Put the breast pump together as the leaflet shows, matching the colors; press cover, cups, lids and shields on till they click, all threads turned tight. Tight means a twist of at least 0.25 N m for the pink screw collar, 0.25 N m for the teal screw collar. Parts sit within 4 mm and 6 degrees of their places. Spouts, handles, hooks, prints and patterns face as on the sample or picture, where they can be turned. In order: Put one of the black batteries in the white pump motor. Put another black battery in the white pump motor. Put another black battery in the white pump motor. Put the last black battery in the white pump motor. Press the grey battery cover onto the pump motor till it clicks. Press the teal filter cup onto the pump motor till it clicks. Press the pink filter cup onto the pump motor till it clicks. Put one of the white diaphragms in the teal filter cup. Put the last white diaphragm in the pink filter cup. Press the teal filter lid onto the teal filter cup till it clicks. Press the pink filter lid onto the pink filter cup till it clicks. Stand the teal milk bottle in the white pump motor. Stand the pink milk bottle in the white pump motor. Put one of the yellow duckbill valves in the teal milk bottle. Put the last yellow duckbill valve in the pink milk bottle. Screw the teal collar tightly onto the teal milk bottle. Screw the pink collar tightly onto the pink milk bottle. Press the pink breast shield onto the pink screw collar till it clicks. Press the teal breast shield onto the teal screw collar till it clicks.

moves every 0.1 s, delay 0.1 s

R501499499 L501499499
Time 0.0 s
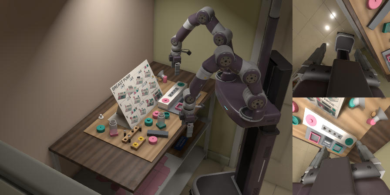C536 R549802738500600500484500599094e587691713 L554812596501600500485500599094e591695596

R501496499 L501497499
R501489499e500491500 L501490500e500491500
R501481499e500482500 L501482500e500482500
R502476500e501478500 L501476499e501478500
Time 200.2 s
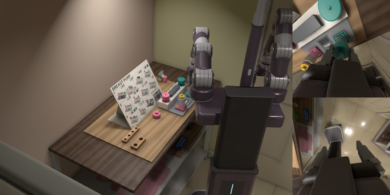C536 R673784665500600500600500493094e670663636 L581822729500600499600500510050e578710687

L499501498500551500500
L499501498500551500500
L499501499499550500500
L499501499499550500500
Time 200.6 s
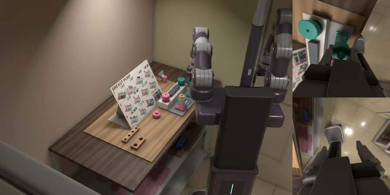C536 R673784665500600500600500493094e670663636 L581823729500600499578499437050e578710687

L499501498500551500500
L499501498500551500500
L499500499500551500500
L499500499500549500500
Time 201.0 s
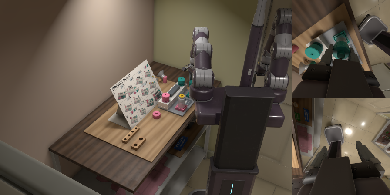C536 R673784665500600500600500493094e670663636 L581823729500600499502499400050e578710687

L500500499500540501500
L500500499500530501500
L499500499500521500500
L499500499500514500500
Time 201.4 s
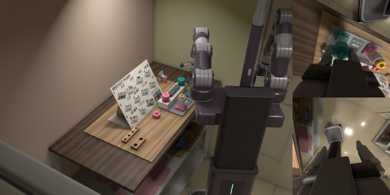C536 R673784665500600500600500493094e670663636 L581823729500600498458498409050e578710687

L499500499500510501500
L499500499500510501500
L499500499500510500500
L499500499500510500500
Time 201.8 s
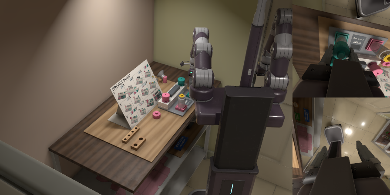C536 R673784665500600500600500493094e670663636 L581823729500600498443499418050e578711687

L499500499500510501500
L499500499500511501500
L499500499500511501500
Re500500500 L499500499500510500500e501499504
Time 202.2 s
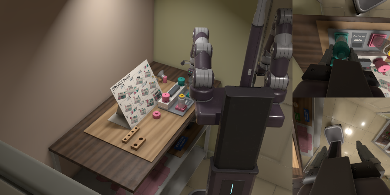C536 R673784665500600500600500493094e670663636 L581823729500600499431499428050e578711687

L499500499500511500500
L499500499500512501500
L500499499500497500500
hold
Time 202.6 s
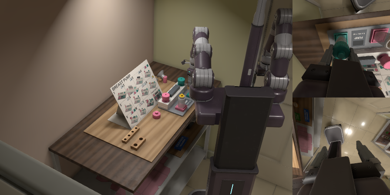C536 R673784665500600500600500493094e670663636 L581823729500600499424499436050e578710688

hold
hold
hold
L499499499500500500510
hold
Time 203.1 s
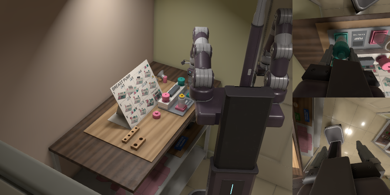C536 R673784665500600500600500493094e670663635 L581823729500600498427499432050e578710688

hold
hold
L500496499
L500488499
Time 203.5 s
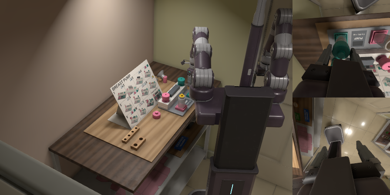C536 R673784665500600500600500493094e670663635 L581822729500600498427499432060e578709688

L500480499
L500474498
L498473497500497501500
L494476494500491501500
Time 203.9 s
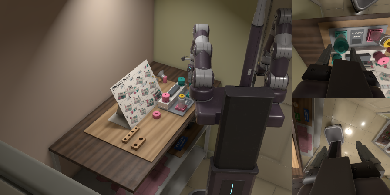C536 R673784665500600500600500493094e670663635 L580812729500600499428499431060e577702684

L491483491500487500500
L488491489500484500500
L486497487500482500500
L486498487500481500500
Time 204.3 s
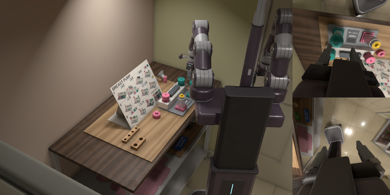C536 R673784665500600500600500493094e670663636 L575808724500600499450499414060e574696681

L487498488500481500506
L486499488500482500500
L486500487500482500500
L487500487500482500500
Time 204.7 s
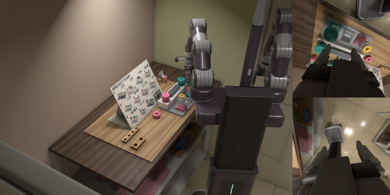C536 R673784665500600500600500493094e670663636 L569808720500600500472500404066e570694679

L487500488500481500500
L486501488500482500500
L486502488500482501500
L487501487500482501500
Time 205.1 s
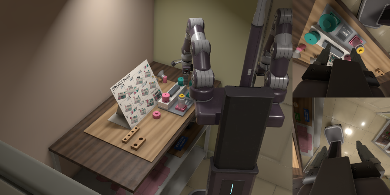C536 R673784665500600500600500493094e670663636 L563809715500600500501500400066e567692677

L487501487500482500500
L487502487500481500500
L486502488500481500500
L486501488500482500500
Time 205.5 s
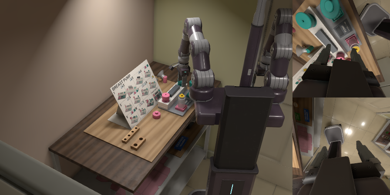C536 R673784665500600500600500493094e670663636 L557810710500600500529500404066e563691676

L486501488500482500500
L487502487500482500500
L487502487500482500500
L487502488500482500500
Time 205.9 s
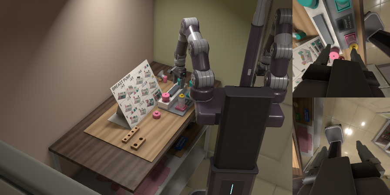C536 R673784665500600500600500493094e670663636 L551811705500600500555500416066e558690674

L487502488500482500500
L486502488500482501500
L486502487500482501500
L487502487500481500500
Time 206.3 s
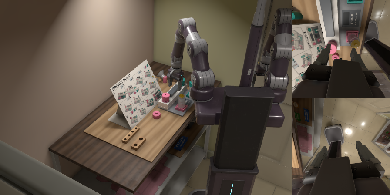C536 R673784665500600500600500493094e670663636 L544812699500600501578500437066e554690672

L487502488500481500500
L487503488500482500500
L487504488500482500500
L487504487500482500500
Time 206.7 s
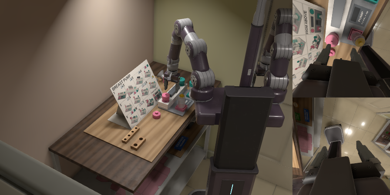C536 R673784665500600500600500493094e670663636 L539814695500600501591500459066e549691671

L487505487500482500500
L486505488500482500500
L487506487500482500500
L487507487500481500500
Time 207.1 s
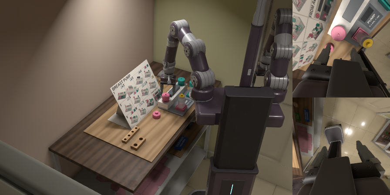C536 R673784665500600500600500493094e670663636 L532817689500600501599500490066e543693669

L487508488500481500500
L487508488500482501500
L487509487500482501500
L487510487500482500500
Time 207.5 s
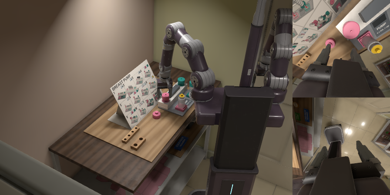C536 R673784665500600500600500493094e670663636 L526821684500600501598500518066e538696668

L487511487500482500500
L486512488500482500500
L487512488500482500500
L487513487500482500500
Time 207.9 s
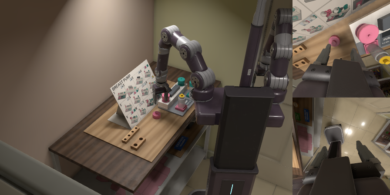C536 R673784665500600500600500493094e670663636 L521826680500600500591500542066e531701666

L488513488500483500500
L489513489500484501500
L492512491500487501500
L495511494500492500500
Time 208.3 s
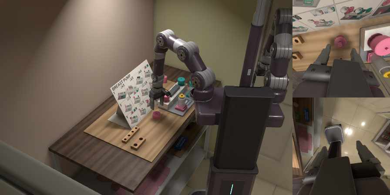C536 R673784665500600500600500493094e670663636 L516833675500600500578500563066e526706665

L497508496500496500500
hold
hold
hold
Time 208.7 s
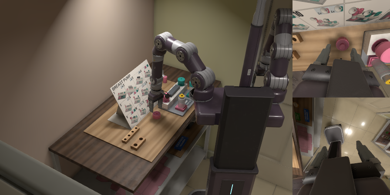C536 R673784665500600500600500493094e670663636 L515835675500600500576500565066e524708665

hold
hold
L502499499
hold
hold
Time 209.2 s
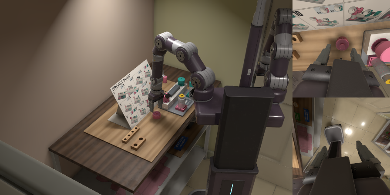C536 R673784665500600500600500493094e670663636 L515835675500600500576500565066e524708665

hold
L503505499
L505512500
L504516500
L502517500501499500500
